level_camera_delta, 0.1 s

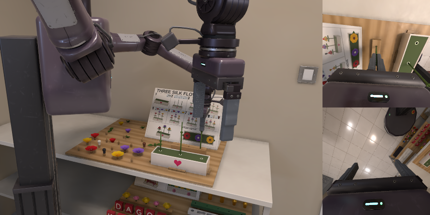R 98 164 460, 0 100 0, -26 0 96, 110. L 217 470 1211, 0 100 0, -35 0 -94, 3. Base. Camera 622, 1 29 96, 100 -3 0

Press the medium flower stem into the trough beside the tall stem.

R500500500500500500500 L499484500500500500497 B500500500
